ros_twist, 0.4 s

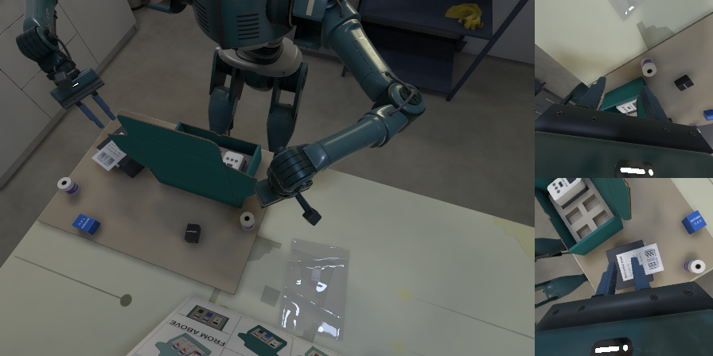R 432 -237 193, 18 48 -86, 94 -34 1, 26. L 475 270 179, -15 -17 -98, 71 -70 1, 62. Base. Camera 743 356 810, -43 -17 -89, -36 93 -1

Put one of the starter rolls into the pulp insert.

right_twist: {linear: {x: 0.000, y: -0.007, z: 0.001}, angular: {x: 0.00, y: -0.01, z: 0.03}}
right_gripper: {position: 0.026}
left_twist: {linear: {x: -0.005, y: -0.022, z: -0.048}, angular: {x: -0.32, y: 0.15, z: 0.94}}
left_gripper: {position: 0.062}
cmd_vel: {linear: {x: 0.000, y: 0.000}, angular: {z: 0.000}}
